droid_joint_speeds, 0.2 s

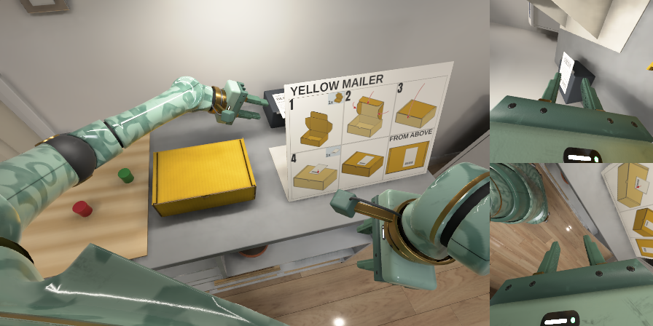R joints 100 38 -103 144 104 -99 40, 304 -125 178, 15 3 -99, 98 14 16, 46. L joints 48 36 -47 74 111 -43 -135, 633 163 114, 53 -73 -43, -25 35 -90, 38. Torso joints 342. Base. Head 20 54. Camera 133 25 568, 55 20 -81, 34 -94 0

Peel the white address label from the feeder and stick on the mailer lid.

[0.00, -0.01, 0.00, 0.00, 0.00, 0.00, 0.00, 0.58, 0.12, -0.26, -0.04, -0.28, -0.08, 0.00, -0.03, 0.65, 0.000, 0.000, 0.000, 0.00, 0.00, 0.00]
